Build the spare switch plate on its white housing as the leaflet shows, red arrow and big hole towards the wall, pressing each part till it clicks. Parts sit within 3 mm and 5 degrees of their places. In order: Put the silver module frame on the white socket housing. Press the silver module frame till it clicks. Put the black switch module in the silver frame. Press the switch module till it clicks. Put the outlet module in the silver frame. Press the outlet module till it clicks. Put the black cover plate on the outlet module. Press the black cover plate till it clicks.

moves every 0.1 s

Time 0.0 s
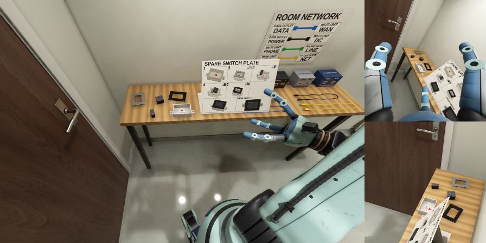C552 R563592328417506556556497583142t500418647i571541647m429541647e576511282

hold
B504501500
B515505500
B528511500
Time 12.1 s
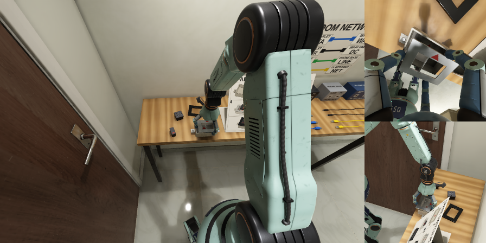C552 R535660369500600500600500505090t500446647i546527647m455527646e540528317

R496501503
R492502507
R492502507
R495501504
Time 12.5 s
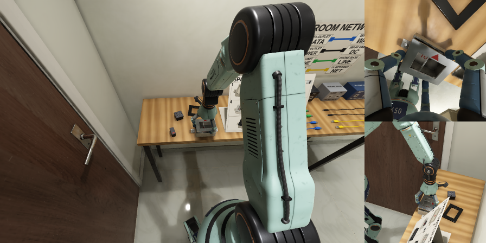C552 R533661371500600500600500505090t500446647i546527647m455527646e539529319

R498502502
R499504501
R500505500
R500505500
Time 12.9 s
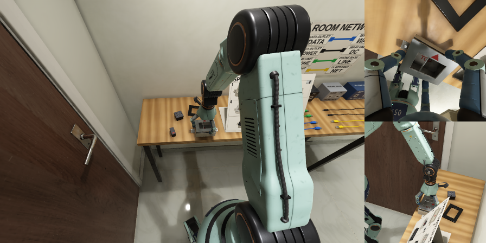C552 R532662372500600500600500505090t500446647i546527647m455527646e538530320

R500505500
R500504500
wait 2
R500500500
hold
Rt500502500i493498500m507498500
R500501500t500501500i498499500m502499500
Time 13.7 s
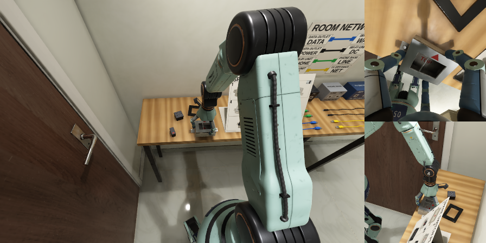C552 R532664372500600500600500505091t500446647i546527647m455527646e538531321

Rt500499500i501501500m499501500
Rt500497500i503502500m497502500
Rt500495500i504503500m496502500
Rt500495500i505503500m494503500
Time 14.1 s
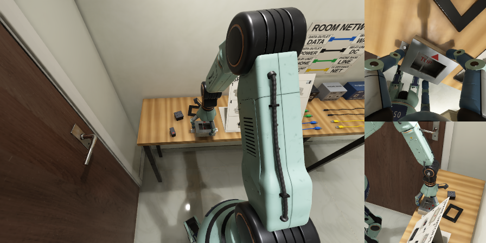C552 R532664372500600500600500505097t500443647i549528647m452528646e538532321

R500499500i503502500m496502500
R500496500
R500492500
R502490498
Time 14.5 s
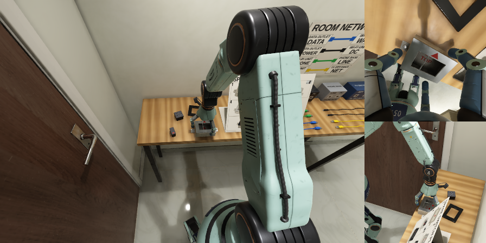C552 R532662372500600500600500505104t500440647i552530647m448530647e538531320

R504490495
R508494490
R512498487
R511501488
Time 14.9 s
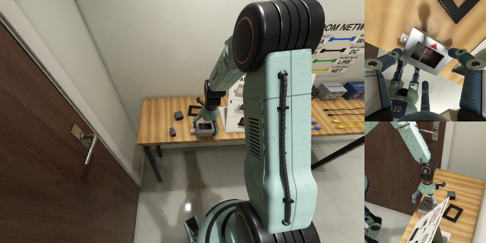C552 R536660368500600500600500505104t500440647i552530647m448530647e540527317

R508503491
R504506495
R502508499
R501508500
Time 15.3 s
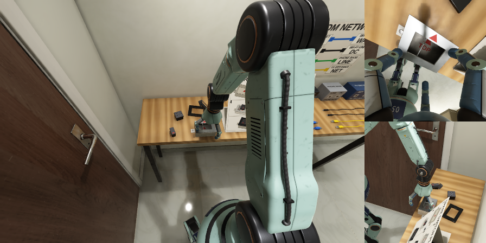C552 R538662366500600500600500505104t500440647i552530647m448530647e541527317

R500508500
hold
R500506500
R500499500
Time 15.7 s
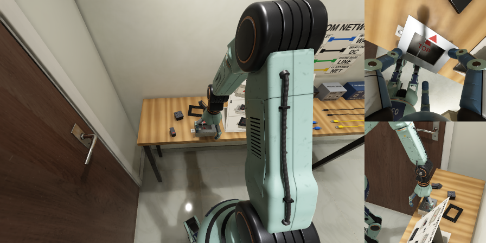C552 R538662366500600502600500505104t500440646i551530646m448530647e541528318

R500493500
R500492500
hold
hold
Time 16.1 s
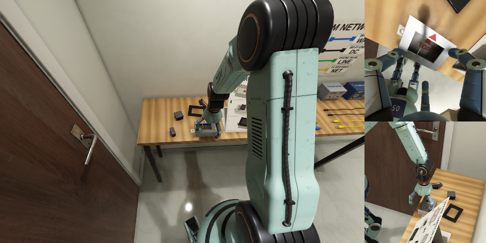C552 R538660366500600500600500505104t500440647i552530647m448530647e541526316

R500500501
R500499501501500500500t500509500i495497500m505497500
R500493499504502500500t500515500i490494500m511494500
R498488498508503501500t500512500i490494500m511494500
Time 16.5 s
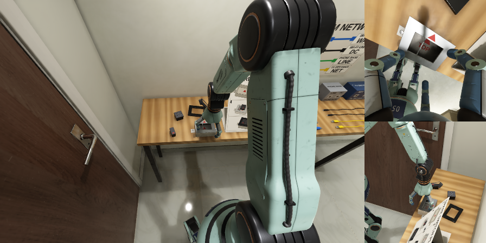C552 R538659365500600503600500504092t500448647i548528647m453527647e541525314

R493488497515502501500i490494500m510494500
R489491496521501502500i490494500m510494500
R484493494527499503500t500510500i490494500m510494500
R480496493530498505500t500511500i490494500m510494500
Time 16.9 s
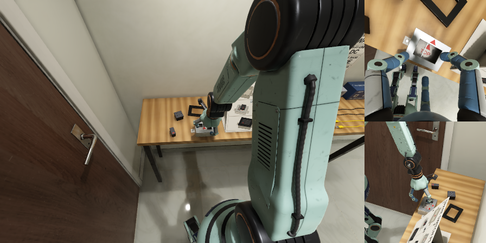C552 R533655365497594533600502503068t500456647i536521647m465520647e540518305

R474498492532500509500t500512500i489494500m510494500
R469499492528502514500t500512500i490494500m509495500
R460501491515505518500t500510497i488493496m512493496
R452502490501507520500t500504500i496498500m503498500
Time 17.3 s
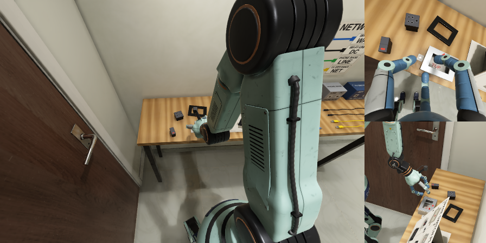C552 R519654362484575565598520502039t500472646i523513646m477513646e533521307

R455503492485506513500t500509497i489494496m511494496
R465503496474504503500t500520492i477487487m523487487
R476501498474503496500t500503499i496497499m504498499
R482501499478500494500t500492504i511506505m489506505
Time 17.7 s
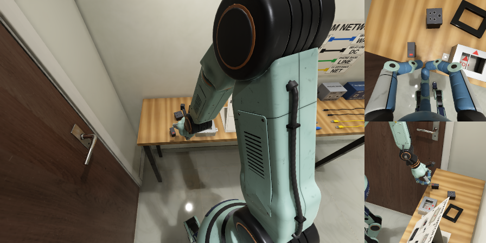C552 R503655359482589542596526486004t500486641i507504639m493504639e529519303

R484501499481499494500m484509508
R485501499481499492500
R483502499480499490500
R485505499482499491500i501501500
